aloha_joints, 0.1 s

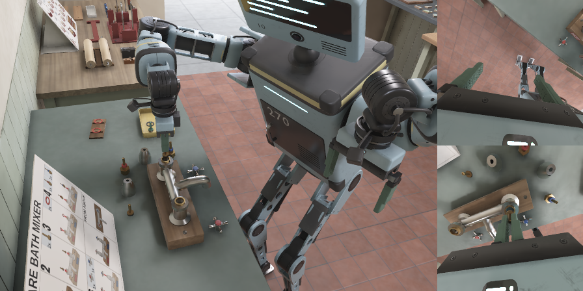R joints 129 41 -98 112 -80 87 -82, 458 -170 158, 0 0 -100, -48 -88 0, 7. L joints 25 122 28 119 131 -95 39, 339 351 342, 0 0 -100, 0 -100 0, 110. Torso joints 421. Base. Camera 900 587 850, -51 -60 -62, -79 62 5
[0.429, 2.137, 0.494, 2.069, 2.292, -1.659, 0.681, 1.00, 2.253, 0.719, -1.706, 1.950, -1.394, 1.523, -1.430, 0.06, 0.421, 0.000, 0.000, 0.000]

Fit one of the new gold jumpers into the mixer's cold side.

[0.429, 2.137, 0.494, 2.069, 2.292, -1.658, 0.681, 1.00, 2.246, 0.721, -1.708, 1.951, -1.399, 1.517, -1.432, 0.04, 0.421, 0.000, 0.000, 0.000]
